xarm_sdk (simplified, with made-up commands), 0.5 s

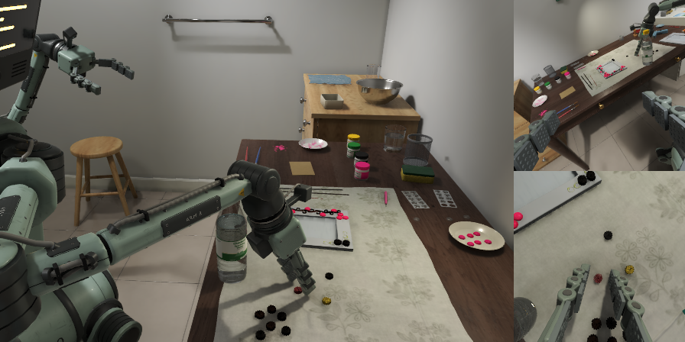R 303 -609 33, 38 -14 -91, -36 -93 0, 31. L 448 32 268, 19 -91 -37, -98 -16 -10, 116. Camera -218 -876 517, 74 51 -43, 57 -82 1
right.set_servo_cartesian([303.3, -609.4, 32.8, -179.9, -24.0, -20.9])
right.set_gripper_position(227)
left.set_servo_cartesian([448.5, 31.7, 267.9, -164.0, -67.7, -95.3])
left.set_gripper_position(850)

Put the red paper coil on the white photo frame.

right.set_servo_cartesian([303.0, -608.8, 20.4, -179.9, -24.0, -21.0])
